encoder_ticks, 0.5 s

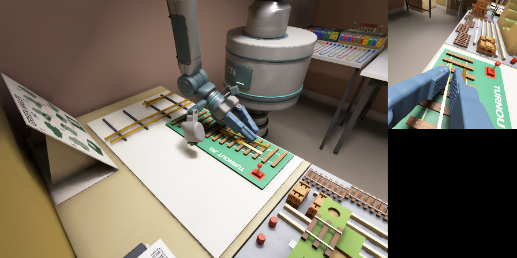R joints -9 66 121 83 60 -4, 336 264 728, -30 82 -48, 95 31 -6, 7. Torso joints 172. Base. Camera 744 575 1126, -43 -67 -60, -83 56 -2
1946,2800,3421,2990,2731,2001,7,172,0,0,2048

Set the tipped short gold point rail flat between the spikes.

1926,2739,3464,3032,2652,2015,8,172,0,0,2048
